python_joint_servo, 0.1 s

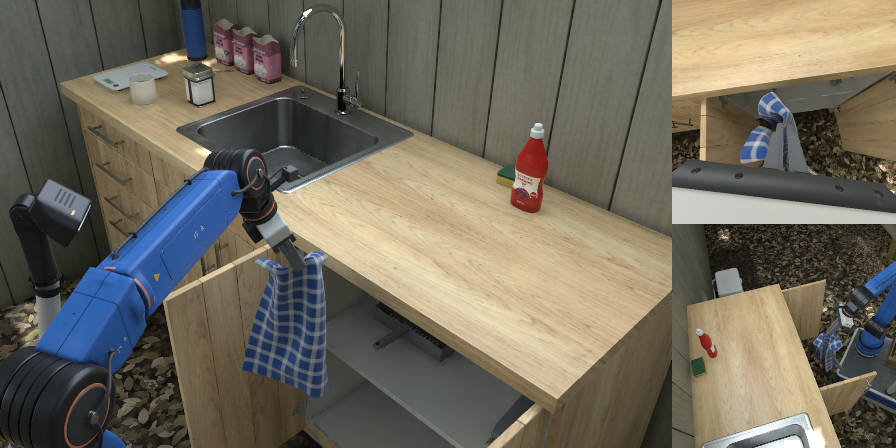R joints -70 -11 98 -14 71 44, 504 397 995, 33 27 -90, 49 -87 -8, 4. Camera 633 -709 1824, -4 83 -55, 100 4 -1
arm.servo_j([-1.224, -0.196, 1.710, -0.236, 1.246, 0.765])
arm.gripper.move(0.004)

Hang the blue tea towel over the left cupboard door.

arm.servo_j([-1.316, -0.195, 1.741, -0.216, 1.203, 0.744])
arm.gripper.move(0.000)
